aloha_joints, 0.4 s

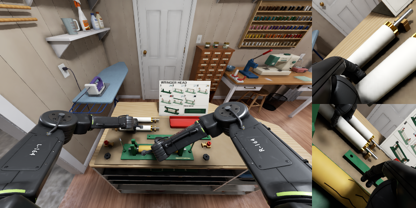R joints 85 13 -126 108 32 -71 120, 449 -5 60, 0 0 -100, 100 0 0, 60, tips 12 2 105, 20 76 106, 5 74 106, -8 33 55, -18 33 50. L joints 80 28 -121 76 41 -39 86, 615 154 33, -1 0 -100, -100 0 1, 32, tips 12 -16 104, 19 -60 105, 5 -60 105, -9 -36 47, -18 -35 43. Torso joints 811. Base. Camera 142 2 671, 76 1 -65, 1 -100 0
[1.398, 0.484, -2.118, 1.333, 0.710, -0.673, 1.507, 0.40, 0.012, -0.016, 0.104, 0.019, -0.060, 0.105, 0.005, -0.060, 0.105, -0.009, -0.036, 0.047, -0.018, -0.035, 0.043, 1.482, 0.226, -2.207, 1.884, 0.567, -1.232, 2.098, 0.74, 0.012, 0.002, 0.105, 0.020, 0.076, 0.106, 0.005, 0.074, 0.106, -0.008, 0.033, 0.055, -0.018, 0.033, 0.050, 0.811, 0.000, 0.000, 0.000]

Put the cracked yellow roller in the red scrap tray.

[1.403, 0.486, -2.118, 1.340, 0.710, -0.677, 1.507, 0.21, 0.014, -0.040, 0.098, 0.018, -0.048, 0.102, 0.005, -0.048, 0.101, -0.009, -0.035, 0.047, -0.018, -0.035, 0.043, 1.447, 0.222, -2.215, 1.853, 0.534, -1.222, 2.104, 0.62, 0.012, 0.006, 0.105, 0.020, 0.072, 0.106, 0.005, 0.066, 0.106, -0.008, 0.033, 0.056, -0.018, 0.033, 0.050, 0.811, 0.000, 0.000, 0.000]
